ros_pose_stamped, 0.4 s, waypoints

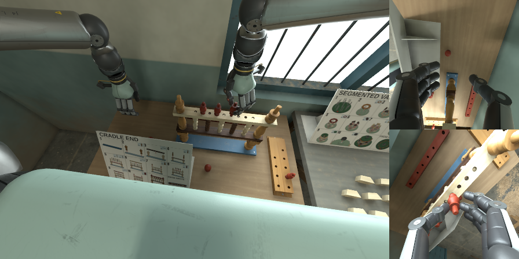R 500 -91 1099, -7 -6 -100, -71 -70 9, 17, tips 0 -17 144, 23 27 146, 0 18 146, -23 27 147. L 500 331 1023, 0 -1 -100, 100 1 0, 59, tips 0 39 145, 23 -36 147, 0 -37 146, -23 -37 147. Base. Head 8 60. Camera 122 11 1542, 49 7 -87, 14 -99 0
right_pose: {position: {x: 0.5001, y: -0.0909, z: 1.0989}, orientation: {x: 0.922, y: -0.384, z: -0.021, w: 0.043}}
right_gripper: {position: 0.0174}
right_thumb: {thumb_x: 0.0000, thumb_y: -0.0173, thumb_z: 0.1443}
right_index: {index_x: 0.0230, index_y: 0.0268, index_z: 0.1465}
right_middle: {middle_x: 0.0000, middle_y: 0.0178, middle_z: 0.1461}
right_ring: {ring_x: -0.0230, ring_y: 0.0268, ring_z: 0.1466}
left_pose: {position: {x: 0.4998, y: 0.3307, z: 1.0225}, orientation: {x: 0.705, y: 0.709, z: -0.003, w: 0.002}}
left_gripper: {position: 0.0585}
left_thumb: {thumb_x: 0.0000, thumb_y: 0.0392, thumb_z: 0.1447}
left_index: {index_x: 0.0230, index_y: -0.0363, index_z: 0.1468}
left_middle: {middle_x: 0.0000, middle_y: -0.0371, middle_z: 0.1462}
left_ring: {ring_x: -0.0230, ring_y: -0.0365, ring_z: 0.1468}
base: {forward: 0.0000, left: 0.0000, turn_left: 0.000}
head: {pan: 0.136, tilt: 1.048}

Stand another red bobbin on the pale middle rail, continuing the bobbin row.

right_pose: {position: {x: 0.5003, y: -0.0911, z: 1.0811}, orientation: {x: 0.922, y: -0.384, z: -0.021, w: 0.043}}
right_gripper: {position: 0.0036}
right_thumb: {thumb_x: 0.0000, thumb_y: -0.0117, thumb_z: 0.1422}
right_index: {index_x: 0.0230, index_y: 0.0269, index_z: 0.1467}
right_middle: {middle_x: 0.0000, middle_y: 0.0106, middle_z: 0.1438}
right_ring: {ring_x: -0.0230, ring_y: 0.0270, ring_z: 0.1468}
left_pose: {position: {x: 0.4999, y: 0.3307, z: 1.0225}, orientation: {x: 0.703, y: 0.711, z: -0.006, w: -0.004}}
left_gripper: {position: 0.0582}
left_thumb: {thumb_x: 0.0000, thumb_y: 0.0387, thumb_z: 0.1447}
left_index: {index_x: 0.0230, index_y: -0.0366, index_z: 0.1469}
base: {forward: -0.0004, left: 0.0000, turn_left: 0.000}
